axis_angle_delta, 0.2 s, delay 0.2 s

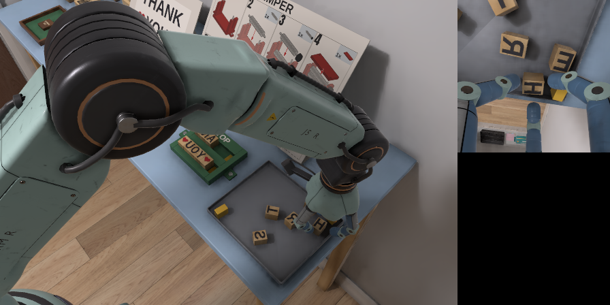R 505 -194 35, 0 0 -100, 94 -33 0, 38, tips 0 -27 146, 24 14 147, -23 14 146. Base. Camera 158 -330 687, 40 47 -79, 74 -67 -3

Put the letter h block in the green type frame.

position: 0.0 -0.7 -0.4; rotation: -0.26 -0.89 0.37 0.1; index: 0.1 0.0 0.0; middle: 0.0 0.0 0.0
base: 0.0 0.0 0.0
